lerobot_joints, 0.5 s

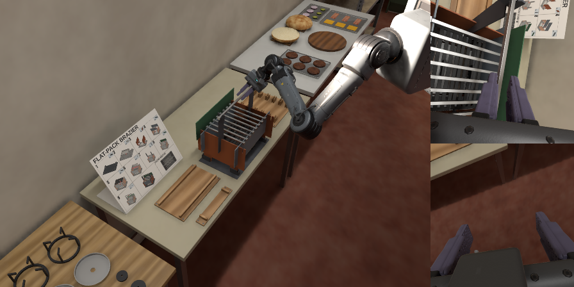R joints -19 5 -16 132 -7 -89 4, 362 -130 288, 37 13 -92, 34 -94 0, 94. L joints -10 45 -1 117 24 -98 -63, 417 540 356, 21 62 -75, 73 42 55, 17. Torso joints 717. Base. Camera -776 1264 1389, 65 -32 -69, -44 -90 0
{"right_j1.pos": -19.3, "right_j2.pos": 4.8, "right_j3.pos": -16.4, "right_j4.pos": 132.2, "right_j5.pos": -7.2, "right_j6.pos": -89.2, "right_j7.pos": 4.1, "right_grip.pos": 100, "left_j1.pos": -10.4, "left_j2.pos": 45.3, "left_j3.pos": -0.8, "left_j4.pos": 117.2, "left_j5.pos": 24.4, "left_j6.pos": -97.7, "left_j7.pos": -63.1, "left_grip.pos": 18, "t1.pos": 716.8, "forward.pos": 0.0, "left.pos": 0.0, "turn_left.pos": 0.0}

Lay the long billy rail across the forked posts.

{"right_j1.pos": -19.3, "right_j2.pos": 4.8, "right_j3.pos": -16.4, "right_j4.pos": 132.2, "right_j5.pos": -7.2, "right_j6.pos": -89.3, "right_j7.pos": 4.1, "right_grip.pos": 100, "left_j1.pos": -27.9, "left_j2.pos": 74.6, "left_j3.pos": -4.0, "left_j4.pos": 134.7, "left_j5.pos": 32.3, "left_j6.pos": -99.0, "left_j7.pos": -33.9, "left_grip.pos": 98, "t1.pos": 716.3, "forward.pos": 0.0, "left.pos": -0.1, "turn_left.pos": 0.0}
